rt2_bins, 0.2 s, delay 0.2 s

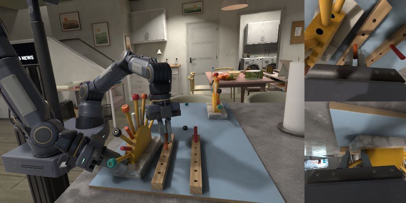R 449 -303 54, 80 27 -54, -31 95 1, 30. L 555 -168 77, 9 -15 -98, 87 49 0, 11. Base. Camera 669 -749 361, -25 94 -25, 97 24 -7

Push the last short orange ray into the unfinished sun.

0 128 128 128 128 128 128 184 128 132 151 128 128 128 255 128 128 128
